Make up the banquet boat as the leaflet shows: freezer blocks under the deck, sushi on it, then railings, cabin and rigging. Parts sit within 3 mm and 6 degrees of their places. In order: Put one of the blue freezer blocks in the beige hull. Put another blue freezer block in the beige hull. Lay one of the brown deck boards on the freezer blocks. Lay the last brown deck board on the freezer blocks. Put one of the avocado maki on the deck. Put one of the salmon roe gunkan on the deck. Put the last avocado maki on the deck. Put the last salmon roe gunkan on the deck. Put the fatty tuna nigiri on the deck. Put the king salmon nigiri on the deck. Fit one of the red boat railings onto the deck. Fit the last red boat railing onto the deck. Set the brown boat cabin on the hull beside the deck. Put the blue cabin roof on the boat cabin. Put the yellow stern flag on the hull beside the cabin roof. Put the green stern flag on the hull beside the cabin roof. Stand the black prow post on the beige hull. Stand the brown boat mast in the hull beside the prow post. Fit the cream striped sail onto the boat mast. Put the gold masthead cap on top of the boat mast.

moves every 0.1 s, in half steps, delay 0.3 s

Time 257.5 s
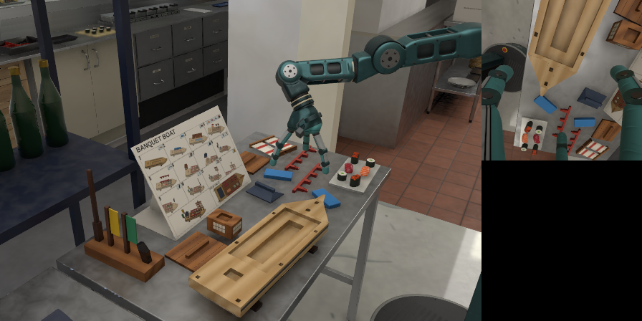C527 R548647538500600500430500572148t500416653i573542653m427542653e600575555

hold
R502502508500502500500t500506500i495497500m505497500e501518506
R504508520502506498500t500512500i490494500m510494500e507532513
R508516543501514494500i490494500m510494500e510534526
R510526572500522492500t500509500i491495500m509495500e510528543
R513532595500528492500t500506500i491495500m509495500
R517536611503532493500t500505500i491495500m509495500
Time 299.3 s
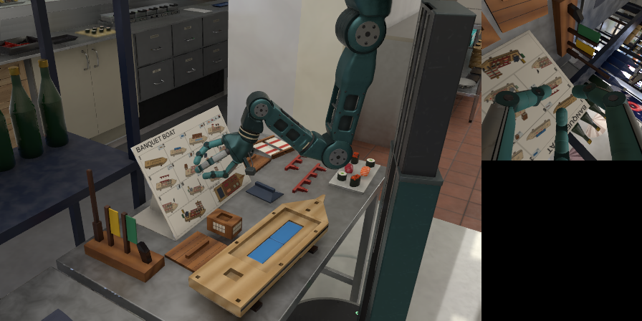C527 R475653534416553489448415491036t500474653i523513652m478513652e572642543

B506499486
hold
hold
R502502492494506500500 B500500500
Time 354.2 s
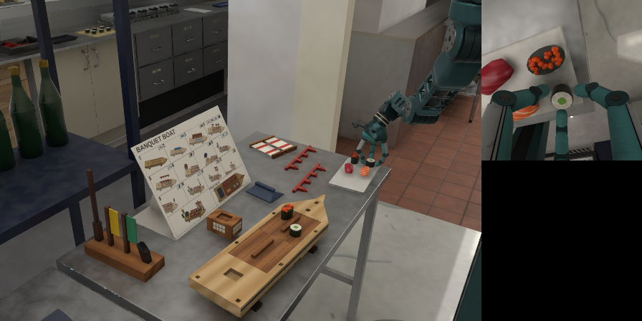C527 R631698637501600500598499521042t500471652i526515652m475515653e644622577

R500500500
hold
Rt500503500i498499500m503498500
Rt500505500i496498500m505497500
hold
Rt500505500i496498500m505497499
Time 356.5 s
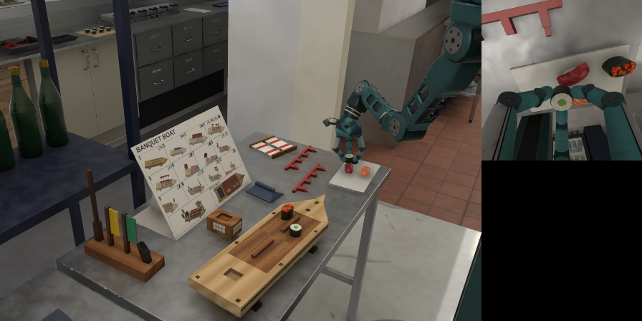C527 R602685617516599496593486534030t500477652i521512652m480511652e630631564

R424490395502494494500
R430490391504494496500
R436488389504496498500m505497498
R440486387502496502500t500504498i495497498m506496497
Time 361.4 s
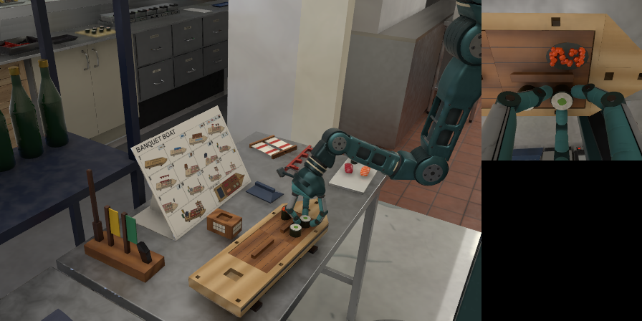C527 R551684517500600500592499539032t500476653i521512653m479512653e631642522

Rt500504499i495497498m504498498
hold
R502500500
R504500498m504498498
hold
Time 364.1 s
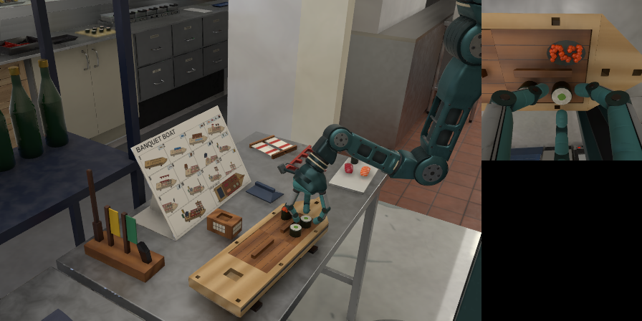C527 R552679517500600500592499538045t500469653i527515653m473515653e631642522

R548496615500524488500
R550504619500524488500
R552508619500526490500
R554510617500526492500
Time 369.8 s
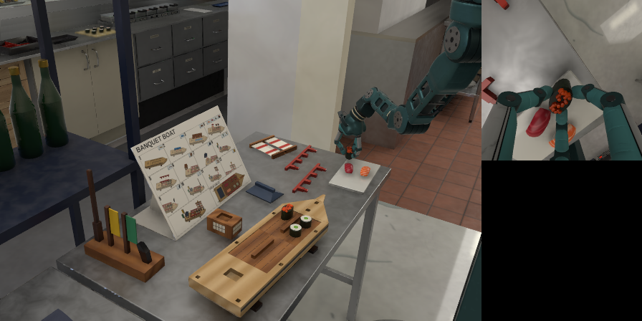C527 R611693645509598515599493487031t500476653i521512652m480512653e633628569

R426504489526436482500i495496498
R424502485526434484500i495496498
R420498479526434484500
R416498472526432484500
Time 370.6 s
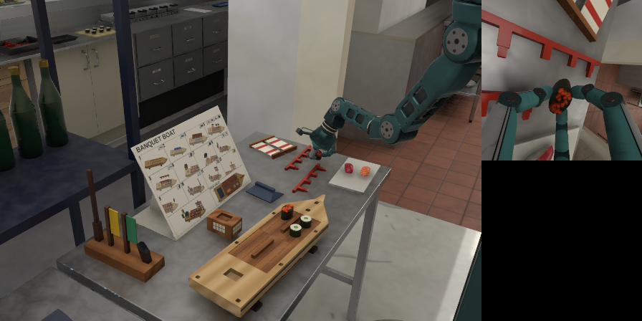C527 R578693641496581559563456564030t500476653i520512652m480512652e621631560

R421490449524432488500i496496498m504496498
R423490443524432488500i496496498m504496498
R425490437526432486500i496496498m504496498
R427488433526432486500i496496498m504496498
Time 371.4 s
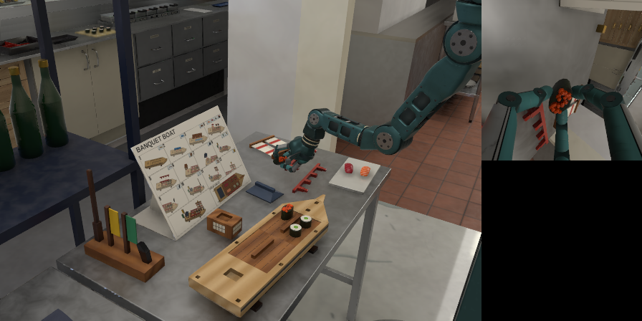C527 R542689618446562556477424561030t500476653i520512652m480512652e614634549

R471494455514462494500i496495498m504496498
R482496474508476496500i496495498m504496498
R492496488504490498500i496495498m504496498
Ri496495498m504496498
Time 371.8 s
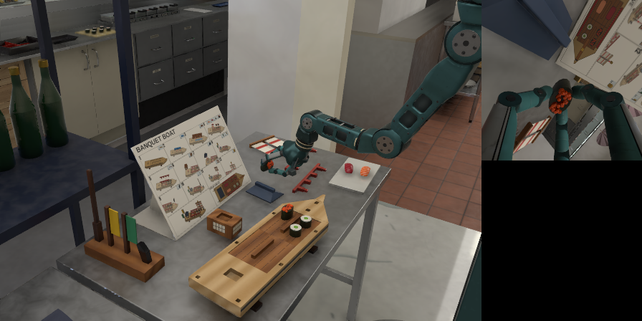C527 R529687603428559537449420530030t500476653i520512652m480512652e612634545

R500500500i496495498m504496498
Ri496495498m504496498
R498500500500498500500i496495498m504496498
R494498490502492498500i496495498m504496498
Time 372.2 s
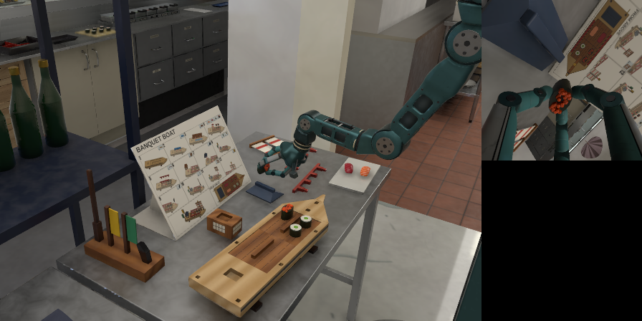C527 R527686599426559531444420521030t500476653i520512652m480512652e612634544

R488496478506484496500i496495498m503496498
R479494458512468494500i496495498m503496498
R471492439518452492500i496495498m503496498
R467490423522440490500i496495498m503496498
R468488413526434488500i496495498m503496498
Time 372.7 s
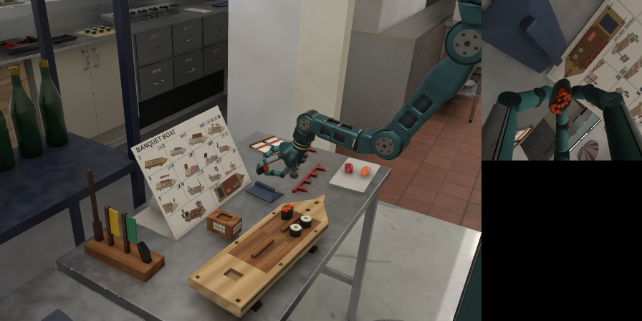C527 R525686597425560528442420516030t500476653i520512652m480512652e611634544

R472488409528432489500i496495498m503496499
R476488408528432489500i496495498m503496499
R482488408526430488500i496495498m503496499
R488488410528430489500i497495498m503496498
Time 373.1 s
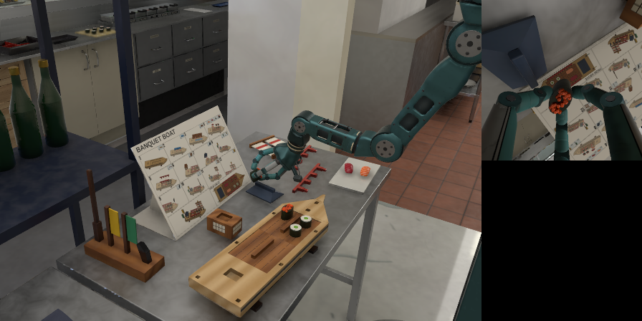C527 R519683580422563505438425477030t500476653i520512652m480512652e610635540

R494488414528432489500i497495498m503496498
R500488414528432487500i497495498m503496498
R504488418528434487500i496495498m503496499
R509486420530434489500i496495498m503496499
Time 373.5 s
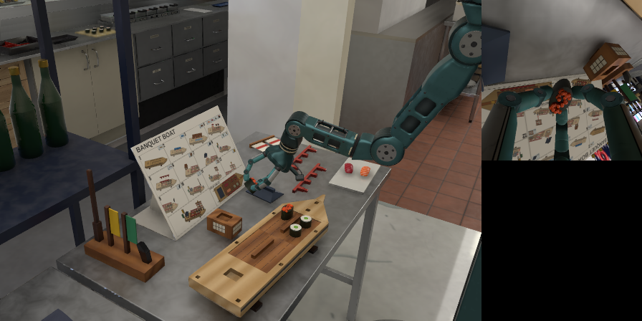C527 R515681559432571480456440433030t500476653i520512652m480512652e607635535

R515486424530434489500i496495498m503496499
R519486430530436487500i496495498m503496498
R521486436530436487500i497495498m503496498
R523486440532436487500i497495498m503496498
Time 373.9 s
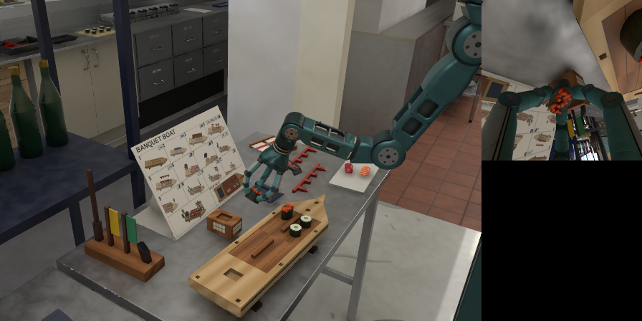C527 R516679541454583469492461408030t500476653i520512652m480512652e605634529

R525486444532438485500i496495498m503496498
R527486448532440485500i496495498m503496499
R527488452532442487500i497495498m503496499
R529492459532444487500i497495498m503496499
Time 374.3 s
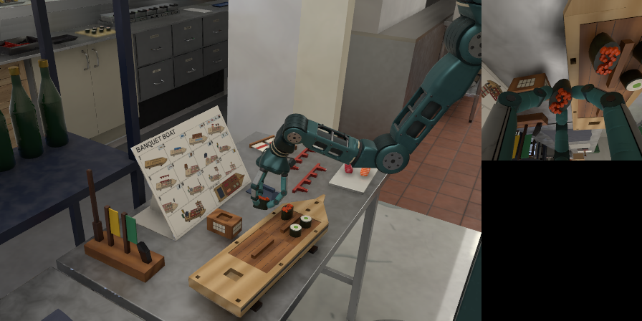C527 R521676527477594473535482408030t500476653i520512652m480512652e605635523

R523500470524456488500i497495498m503495498
R514510480516472492500i497495498m503495498
R506514490508486496500i497495498m503495498
R502512498i497495498m503495498
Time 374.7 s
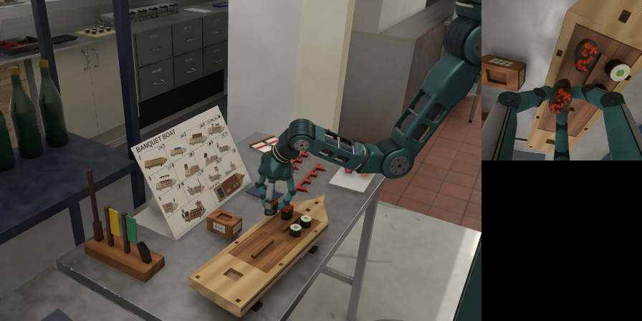C527 R528674517496600493571497429030t500476653i520512652m480512652e605635517

Ri497495498m503495498
Ri497495498m503496498
R500500500i497495499m503496499
Ri497495499m503496499
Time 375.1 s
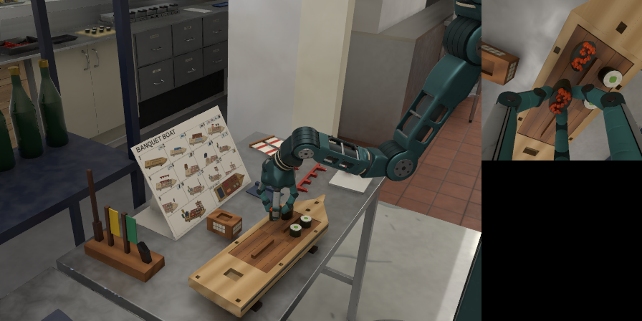C527 R530676514500600500580500440030t500476653i520512652m480512652e607635515

R500502500i497495499m503496499
R500506500500504500500i496495498m503495498
R502510498500506500500i496495498m503495498
R500516498i496495498m503495498
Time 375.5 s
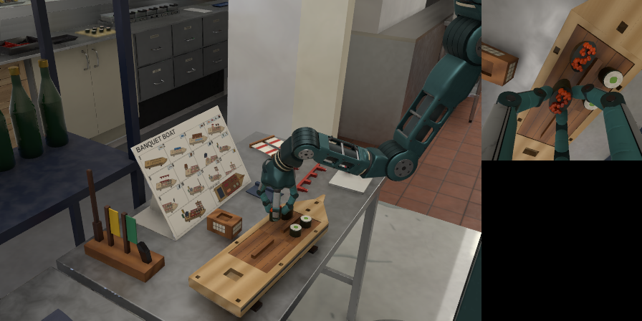C527 R530676514500600500580500439031t500477653i521512652m480512652e607635515

R500520498500502500500i496495498m503495498
R500518500i496495498m503496498
R500516500i496495498m503496498
R500514502i496495498m503496499
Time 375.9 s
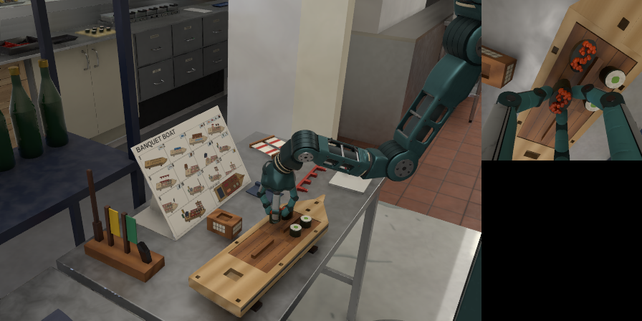C527 R530679514500600500578500437030t500476653i520512652m480512652e607635515

R500510500i496495498m503496499
Ri496495498m503496499
R500502500i496495498m503495498
Ri496495498m503495498
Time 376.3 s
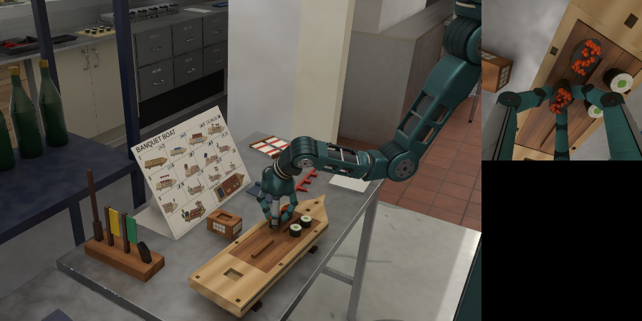C527 R530682514500600500578500437030t500476653i520512652m480512652e607635515

Ri496495498m503495498
Ri496495498m503496498
Ri496495498m503496498
Rt500504499i497496499m502497499
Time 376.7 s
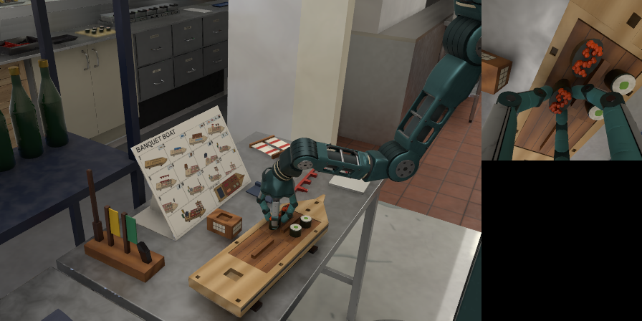C527 R530683514500600500578500437030t500476653i520512652m480512652e608635515

Rt500501500i499499500m501499500
Rt500499500i501500500m499500500
Rt500499500i501501500m499501500
Rt500498500i502501500m498501500
Rt500498500i502501500m498501500
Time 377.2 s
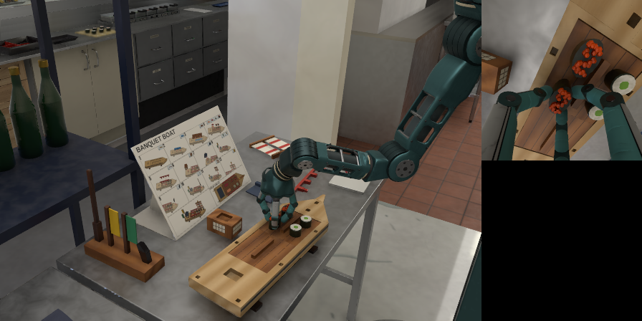C527 R530683514500600500578500437032t500476653i521512653m479512653e608635515

Rt500496500i504502500m496502500
hold
Rt500498499
hold
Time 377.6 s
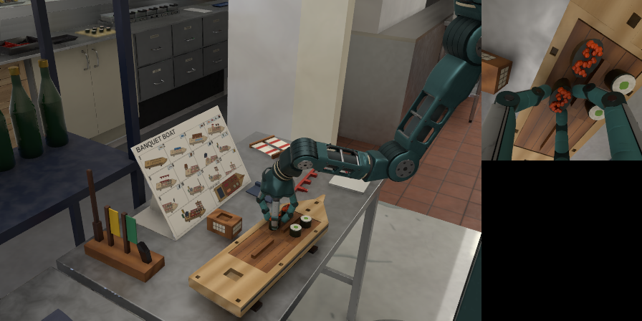C527 R530683514500600500578500437036t500473653i523513653m478513653e608635515

hold
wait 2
R502490500t500498500i502501500m498501500
R502478500
R502462504500502500500t500498500m498501500
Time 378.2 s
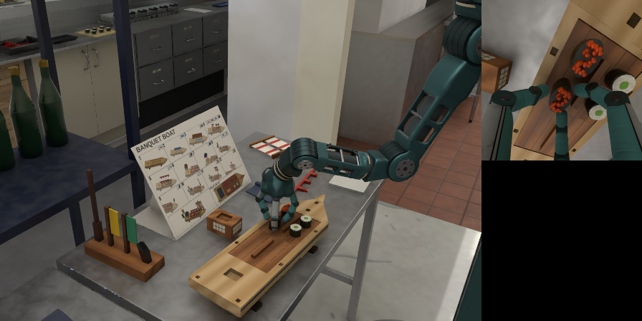C527 R530683514500600500578500437042t500471652i526515653m475515653e608635515

R506452514500506498500
R521460542498522494500
R539478571496540490500
R550494591494552488500
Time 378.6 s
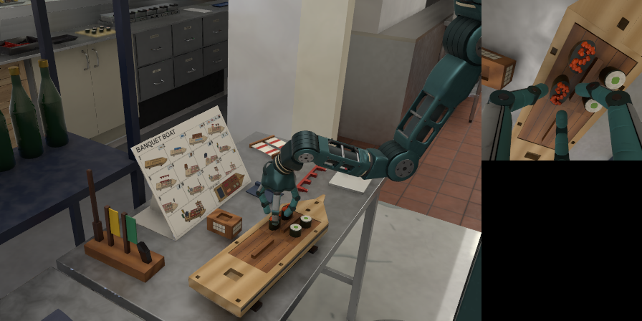C527 R530677515500600500577500436046t500469652i527516653m473516653e607635515

R554504597494556488500
R558508601494560488500
R560510603496564488500
R564512603500564490500
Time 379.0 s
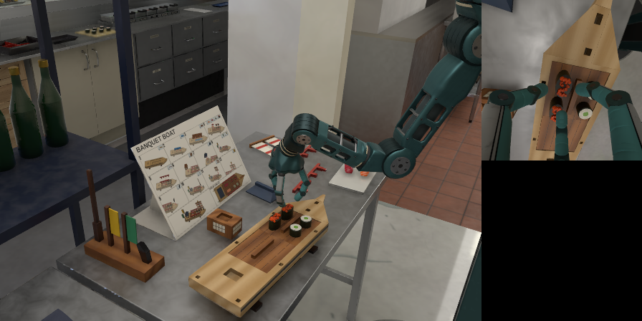C527 R539673530506600495553492416047t500468652i528516653m473516653e607636520

R566514603502564492500
R570514605502566494500
R574514605504566494500
R576514603506564494500
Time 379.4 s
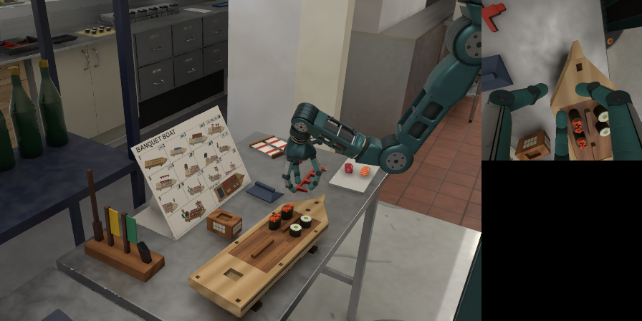C527 R553675553509599488508488401047t500468652i528516653m473516653e610636528

R576512603508562496500
R578510603510560498500
R580510601512560498500
R582510600514556498500
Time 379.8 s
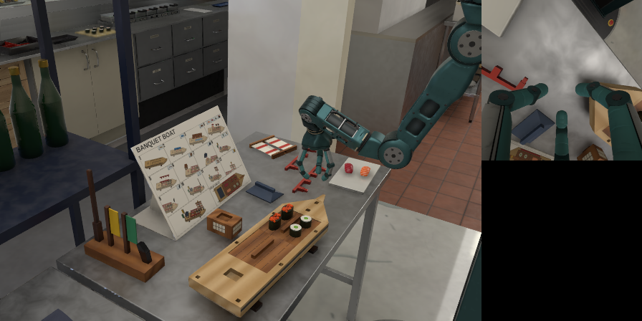C527 R569678575506599486459490409047t500468652i528516653m473516653e614637535

R582508600516552498500
R584508598518550498500
R582512596518546500500
R572516583518538500500
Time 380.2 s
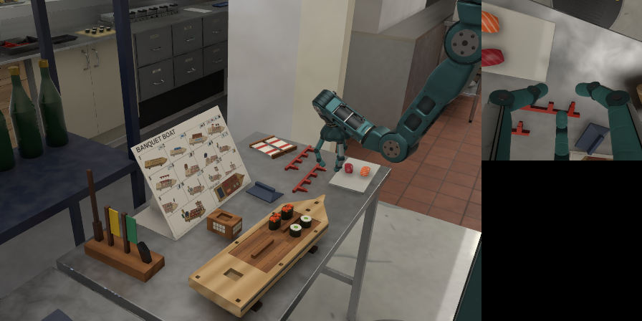C527 R587680597502600493424497435047t500468652i528516653m473516653e618636543

R559520567516528500500
R533522539510516500500
R510520514
R498512500
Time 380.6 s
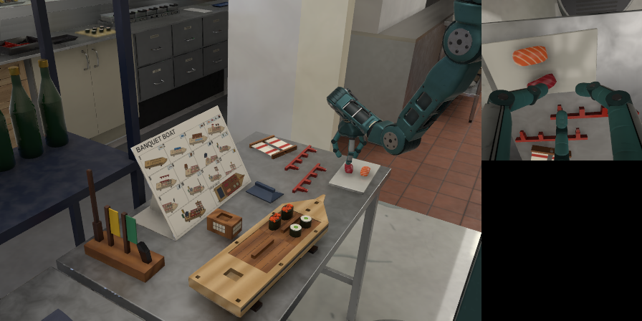C527 R604683617501600504407502462047t500468652i528516653m473516653e621635551

hold
hold
hold
R502510502500498500500
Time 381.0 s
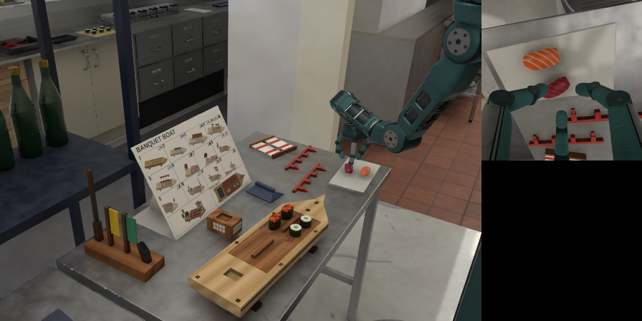C527 R606687620501600507406503467047t500468652i528516653m473516653e622634553

R502520504
R500528504500498498500
R500532506500496498500
R502534504
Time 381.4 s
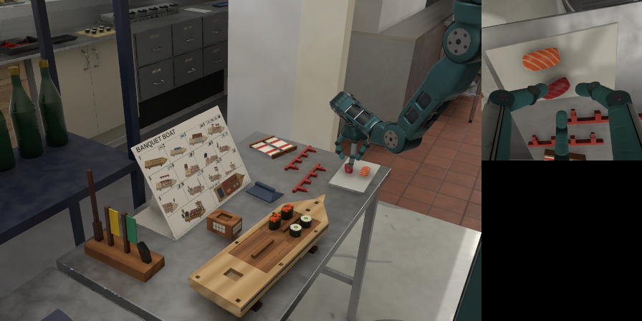C527 R607688620501600507406503466047t500468652i528516653m473516653e623634553

R502532502
R500526502
R500518502
R500512500
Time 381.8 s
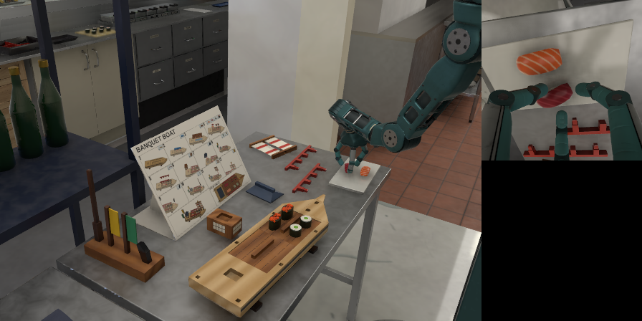C527 R607695621502600507407504464047t500468652i528516653m473516653e622634554

R500506500
R500502500
hold
hold
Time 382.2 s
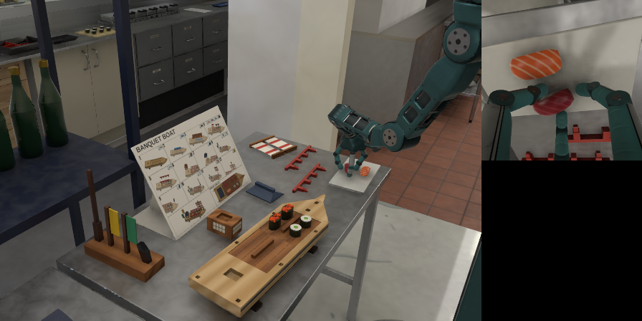C527 R607699621502600507407504464047t500468652i528516653m473516653e622634554

Rt500505500i495497500m505497500
hold
Ri495497500
Rt500505500i495497499m505497499
Ri495497500m505497500
Rt500504500i495497500
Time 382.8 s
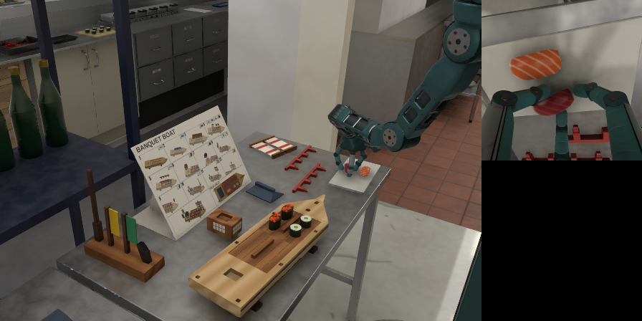C527 R607699621502600507407504464038t500473652i524514653m476514653e622634554

Rt500501500i499499500m501500500
Rt500504498i495497497m504497497
R500494500m505497497
R500482500t500505498i494496497m507496497
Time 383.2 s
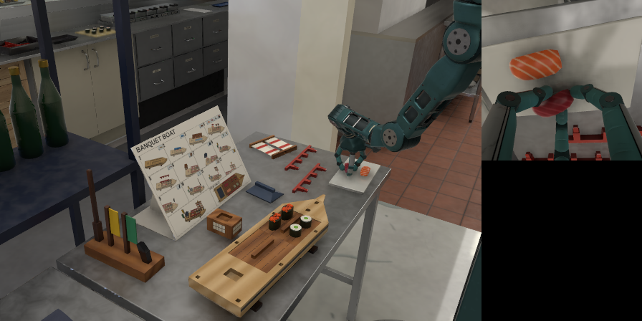C527 R607699621502600507407504464030t500476653i520512653m480512653e622634554

R488470492498494500500t500504499m505497498
R466466473492484500500
R441468451486470502500
R419474433480458502500i496498499
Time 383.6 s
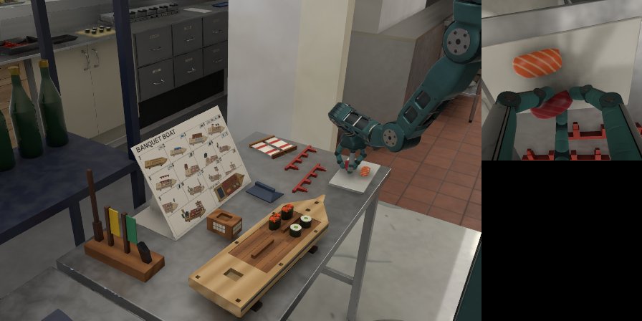C527 R607697621502600507407504464027t500478652i518510652m481511652e622634554

R407480420480448500500m505497498
R406484416480444500500
R406486412482442502500
R408486412484440504500
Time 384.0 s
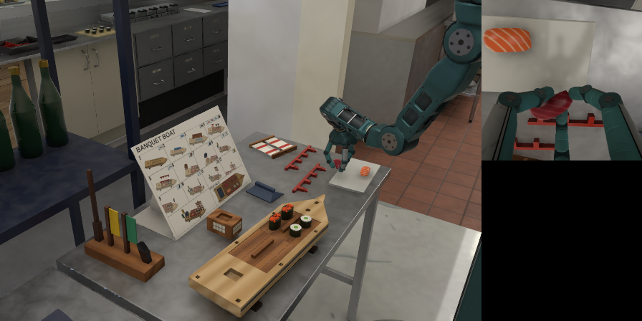C527 R592690609501600496419498441026t500478652i518510652m481511652e619635550

R412486408484440504500
R412484406486440504500
R414484406490438506500
R416484404492438508500
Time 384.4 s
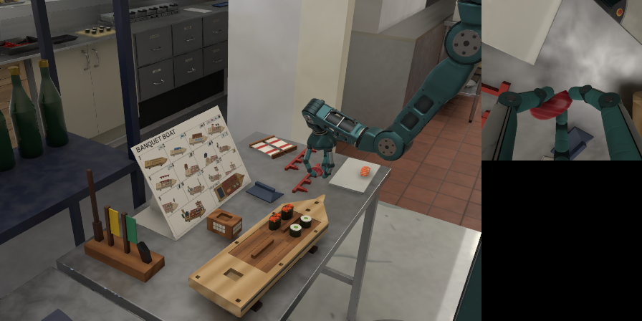C527 R572687590505599485453489413026t500478652i518510652m481511652e614635544

R418482400492438508500
R420478399494438508500
R424478399494438508500
R428480399496436510500
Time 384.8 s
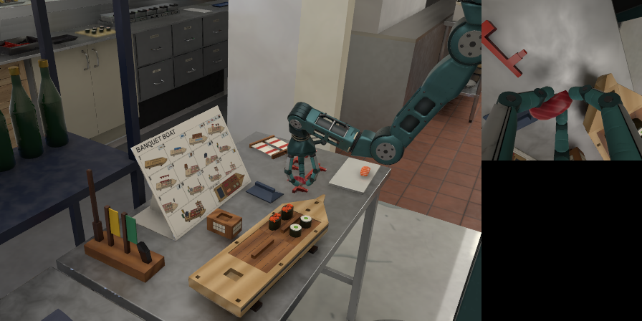C527 R554684569510598481498482402026t500478652i518510652m481511652e608635537

R432480399498436512500m504496498
R438478397500438512500m504496498
R442480397500440512500m504496498
R446484397502440514500m504496498
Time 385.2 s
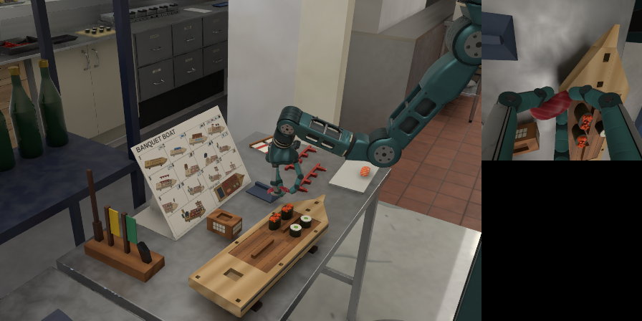C527 R537679546513598484545480413026t500478652i518510652m481511652e602633530

R450488399504440514500m504496498
R456490399504442514500m504496498
R462496401504446514500m504496498
R468502407504450514500m505496498
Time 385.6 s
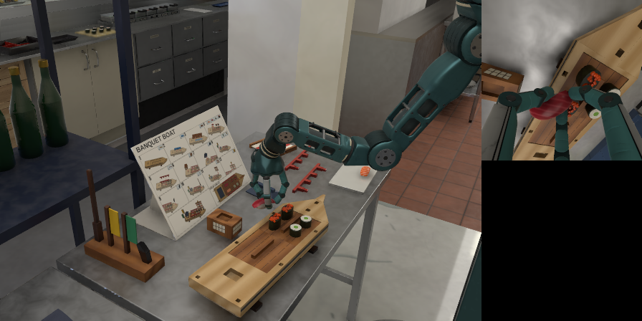C527 R525675524510599492581487443026t500478652i518510652m481511652e598631522

R475510424504460512500m505496498
R485518452502474508500m505496498
R492520476500486504500m504496498
R498514492i498499499m504496499
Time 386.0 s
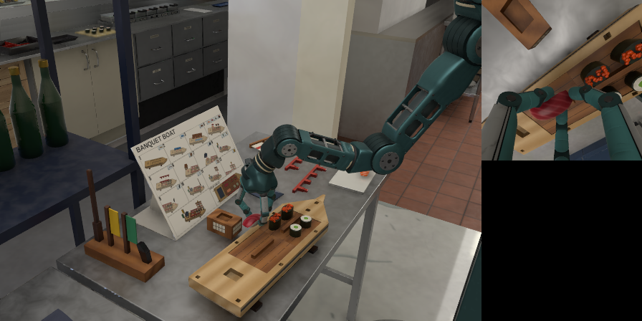C527 R516675503503600498598497479026t500478652i518510652m481511652e596629514

R500508500t500502499m503496499
Rm503496498
Ri498499499m503496498
Rm503496498
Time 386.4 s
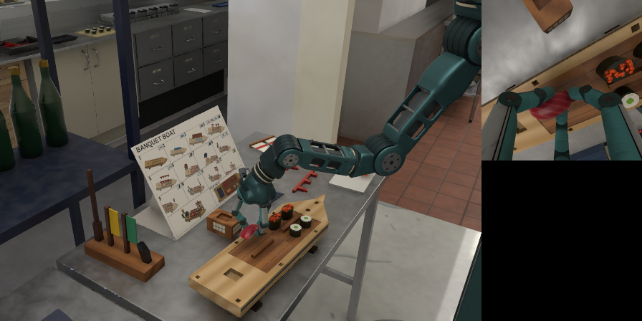C527 R515678498500600499599500488026t500478652i518510652m481511652e596629511

Rm503496498
R500502502m503496498
R498508504502500500500m503496498
R498514502504498500500m503496499
R498516500m503496499
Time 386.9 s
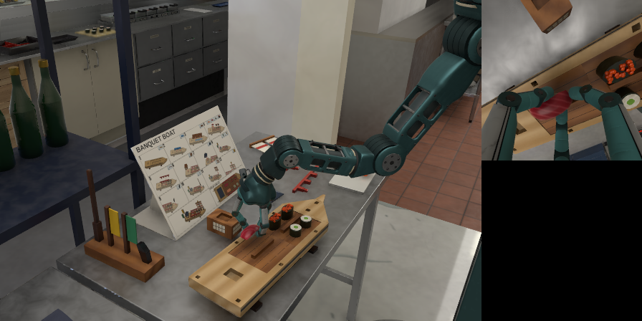C527 R515679498500600499599500488027t500478652i518510652m481511652e596629511

R500518500m503496499
R500518500m503496498
R502516500m503496498
R500512500m503496498
